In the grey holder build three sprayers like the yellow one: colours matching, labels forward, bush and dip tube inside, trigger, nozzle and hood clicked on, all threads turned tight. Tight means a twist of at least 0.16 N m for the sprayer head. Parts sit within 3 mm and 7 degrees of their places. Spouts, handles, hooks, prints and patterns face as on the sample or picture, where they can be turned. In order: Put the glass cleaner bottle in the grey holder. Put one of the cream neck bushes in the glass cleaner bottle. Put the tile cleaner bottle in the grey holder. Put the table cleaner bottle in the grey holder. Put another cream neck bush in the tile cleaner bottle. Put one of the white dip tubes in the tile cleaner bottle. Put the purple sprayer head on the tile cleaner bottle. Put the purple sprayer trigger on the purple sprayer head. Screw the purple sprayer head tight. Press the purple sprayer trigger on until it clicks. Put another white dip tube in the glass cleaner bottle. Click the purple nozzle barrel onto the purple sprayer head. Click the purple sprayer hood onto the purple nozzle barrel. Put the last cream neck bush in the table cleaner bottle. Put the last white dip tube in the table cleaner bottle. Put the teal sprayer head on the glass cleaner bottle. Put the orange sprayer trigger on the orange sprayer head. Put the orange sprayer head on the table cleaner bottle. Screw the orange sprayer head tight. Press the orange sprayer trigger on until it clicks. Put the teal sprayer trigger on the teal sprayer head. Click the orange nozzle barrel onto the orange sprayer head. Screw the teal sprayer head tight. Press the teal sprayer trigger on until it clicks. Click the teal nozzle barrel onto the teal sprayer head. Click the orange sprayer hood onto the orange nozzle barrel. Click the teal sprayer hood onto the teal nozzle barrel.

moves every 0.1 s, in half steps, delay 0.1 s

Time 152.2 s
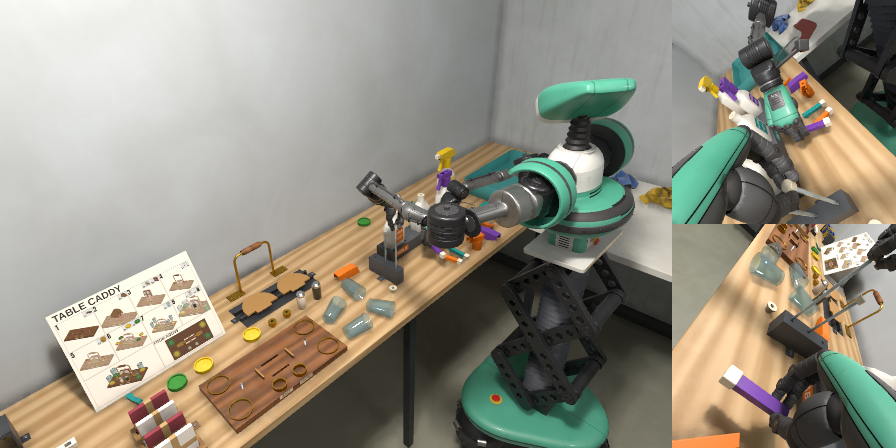C531 R577745624496599511409501459009t515535624i524560625m506559625r490542556l478542551e676701668 L540708592499600501427500432006t515467624i524446625m506445625r490457556l478458551e565661508

R522392566497540499500 L500472500
R522390566496540497500 L500490500
R524390566496540497500
R524390566497542499500
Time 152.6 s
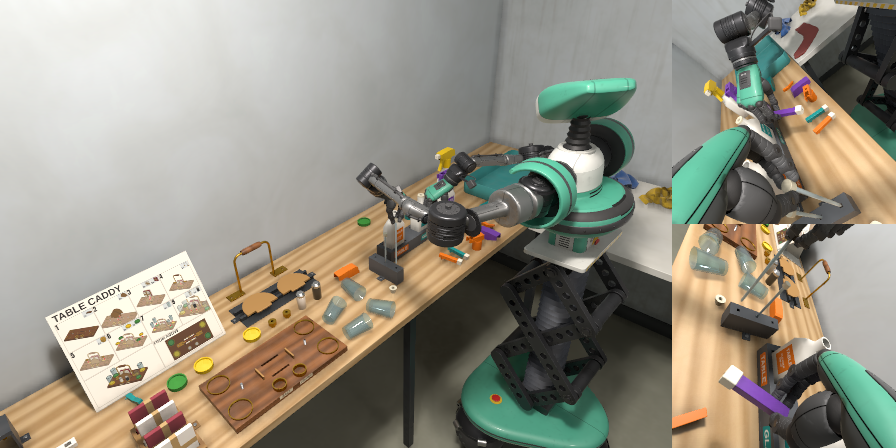C531 R582723638499600509401500487009t515535624i524559625m506559625r490542556l478542551e680694675 L540705592499600501427500432006t515467624i524446625m506445625r490457556l478458551e565661509

R528396573496546500500e515454528
R531406583496548500500i498488495r500501500
R536426596496552500500
R539446606496558500500
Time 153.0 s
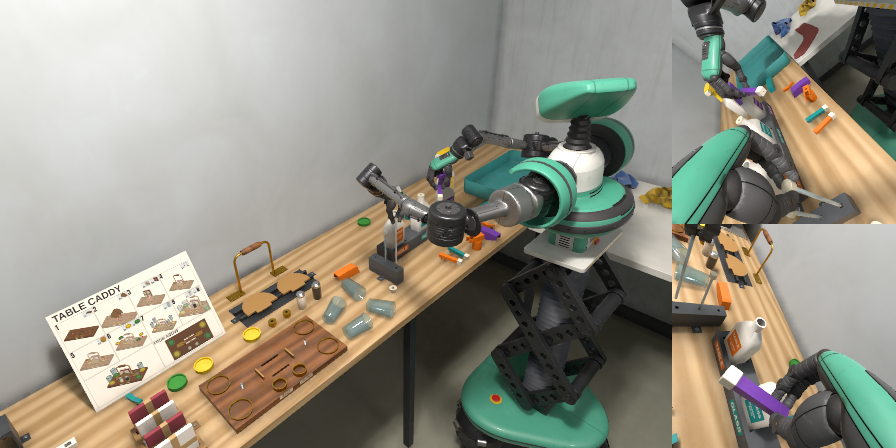C531 R589703655500600506402499522009t515535624i524559625m506559625r490543556l478542551e685686681 L540705592499600501427500432006t515467624i524446625m506445625r490457556l478458551e565660509

R542472616496560500500t502524490m500488494
R544492620496560502500
R544508615496556502500
R540516604496552502500e540498510 L500498500
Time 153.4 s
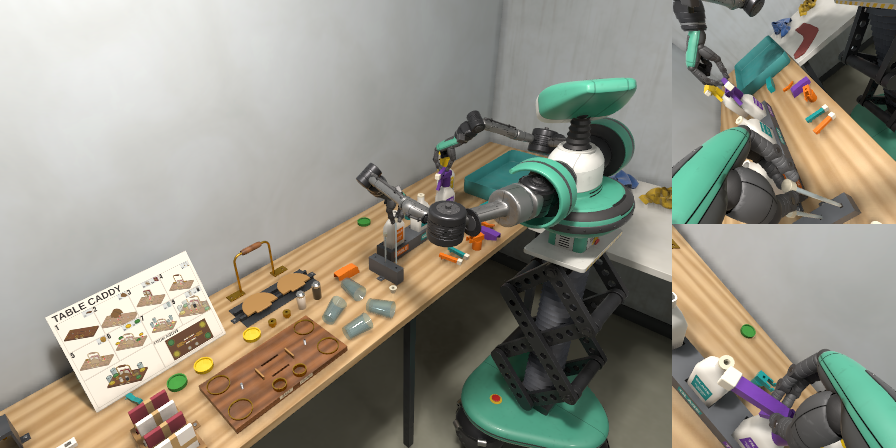C531 R598700679500600501421499561009t515535624i524559625m507559625r490543556l478542551e694685684 L540705592499600501427500432006t515467624i524446625m506445625r490457556l478458551e565660509

R529516580498540501500
R520510555500526500500
R510504527500512500500
L500500500
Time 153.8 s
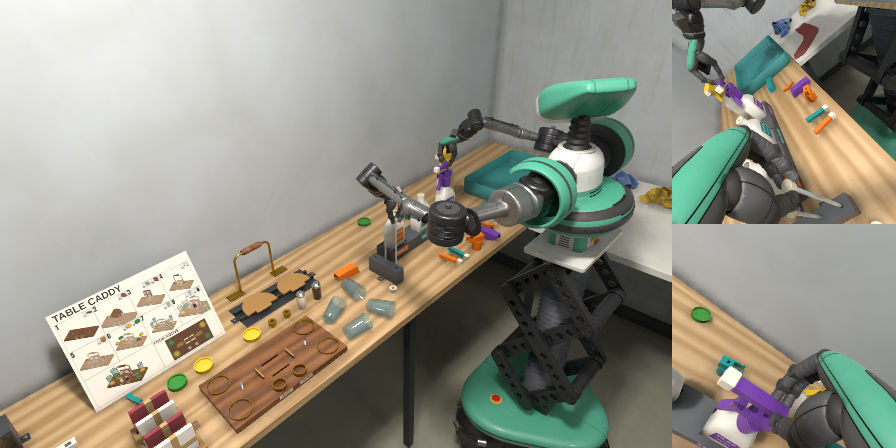C531 R603703691500600500435500576009t515535624i524559625m507559625r490543556l478542551e698685685 L540705593499600501427500432006t515467624i524446625m506445625r490457556l478458551e565660509

hold
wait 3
R499500498
hold
hold
